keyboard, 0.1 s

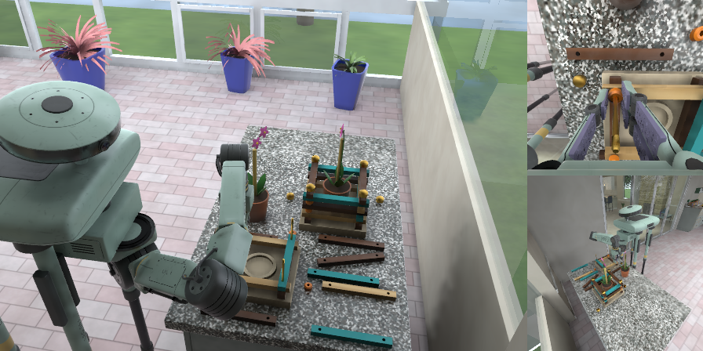R -70 887 950, 0 100 0, 98 0 -18, 19. Base. Camera 967, 0 59 81, 100 0 0

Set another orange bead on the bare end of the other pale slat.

> z16
